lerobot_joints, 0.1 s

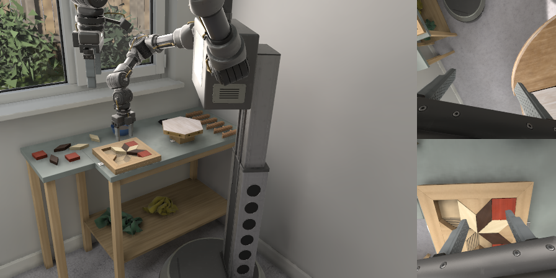R joints 70 43 -110 98 -59 -19 11, 441 -318 82, 0 0 -100, -74 -67 0, 70. L joints -25 143 36 99 -80 45 131, 466 405 602, 0 0 -100, 0 100 0, 110. Torso joints 894. Base. Camera 336 1384 892, -17 -89 -43, -99 16 6
{"right_j1.pos": 70.2, "right_j2.pos": 42.8, "right_j3.pos": -109.7, "right_j4.pos": 97.9, "right_j5.pos": -58.5, "right_j6.pos": -18.7, "right_j7.pos": 10.5, "right_grip.pos": 63, "left_j1.pos": -24.7, "left_j2.pos": 142.8, "left_j3.pos": 35.7, "left_j4.pos": 98.7, "left_j5.pos": -79.5, "left_j6.pos": 45.5, "left_j7.pos": 131.3, "left_grip.pos": 100, "t1.pos": 894.1, "forward.pos": 0.0, "left.pos": 0.0, "turn_left.pos": 0.0}

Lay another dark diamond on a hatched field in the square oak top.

{"right_j1.pos": 70.2, "right_j2.pos": 42.6, "right_j3.pos": -109.7, "right_j4.pos": 97.9, "right_j5.pos": -58.6, "right_j6.pos": -18.7, "right_j7.pos": 10.7, "right_grip.pos": 63, "left_j1.pos": -24.7, "left_j2.pos": 142.8, "left_j3.pos": 35.6, "left_j4.pos": 98.5, "left_j5.pos": -79.5, "left_j6.pos": 45.4, "left_j7.pos": 131.0, "left_grip.pos": 100, "t1.pos": 894.1, "forward.pos": 0.4, "left.pos": 0.0, "turn_left.pos": 0.6}
